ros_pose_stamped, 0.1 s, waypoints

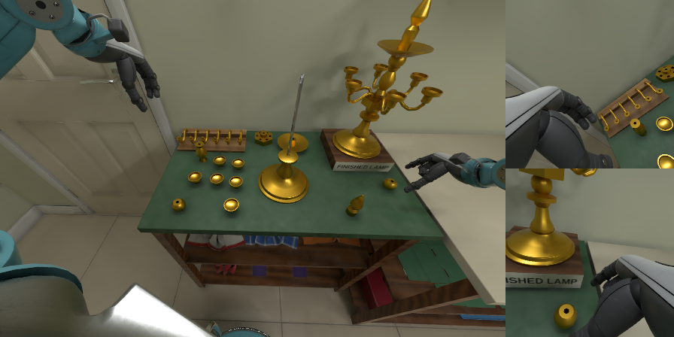R 705 -232 70, 4 45 -89, 100 -9 0, 63, tips 15 -6 125, 15 99 125, 6 44 74. L 448 437 286, 4 -6 -100, -89 -45 0, 50, tips 15 -14 124, 24 -79 125, 7 -79 125. Base. Camera 172 34 488, 63 30 -72, 43 -90 0
right_pose: {position: {x: 0.7050, y: -0.2318, z: 0.0696}, orientation: {x: -0.719, y: -0.654, z: -0.172, w: 0.158}}
right_gripper: {position: 0.0626}
right_thumb: {thumb_x: 0.0152, thumb_y: -0.0061, thumb_z: 0.1245}
right_index: {index_x: 0.0151, index_y: 0.0994, index_z: 0.1254}
right_middle: {middle_x: 0.0063, middle_y: 0.0436, middle_z: 0.0739}
left_pose: {position: {x: 0.4479, y: 0.4373, z: 0.2859}, orientation: {x: 0.852, y: -0.523, z: 0.031, w: 0.017}}
left_gripper: {position: 0.0499}
left_thumb: {thumb_x: 0.0153, thumb_y: -0.0143, thumb_z: 0.1241}
left_index: {index_x: 0.0241, index_y: -0.0789, index_z: 0.1254}
left_middle: {middle_x: 0.0065, middle_y: -0.0795, middle_z: 0.1251}
base: {forward: 0.0000, left: 0.0000, turn_left: 0.000}

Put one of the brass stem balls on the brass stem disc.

right_pose: {position: {x: 0.7050, y: -0.2319, z: 0.0699}, orientation: {x: -0.719, y: -0.655, z: -0.172, w: 0.159}}
right_gripper: {position: 0.0659}
right_thumb: {thumb_x: 0.0152, thumb_y: -0.0081, thumb_z: 0.1235}
right_index: {index_x: 0.0191, index_y: 0.1024, index_z: 0.1244}
right_middle: {middle_x: 0.0053, middle_y: 0.0476, middle_z: 0.0959}
left_pose: {position: {x: 0.4480, y: 0.4370, z: 0.2857}, orientation: {x: 0.851, y: -0.524, z: 0.037, w: 0.021}}
left_gripper: {position: 0.0502}
left_thumb: {thumb_x: 0.0154, thumb_y: -0.0141, thumb_z: 0.1241}
left_index: {index_x: 0.0233, index_y: -0.0791, index_z: 0.1254}
base: {forward: -0.0005, left: 0.0000, turn_left: 0.000}
